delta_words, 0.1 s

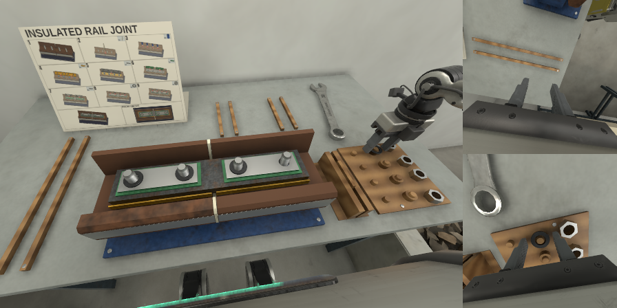R 438 412 340, 1 100 0, 99 -1 14, 51. L -472 212 123, 0 100 -1, 14 -1 -99, 44. Base. Head -8 53. Camera 443, 0 79 61, 100 0 0

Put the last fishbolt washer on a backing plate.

R tipaway 0 close 40 L right 0 B500500500
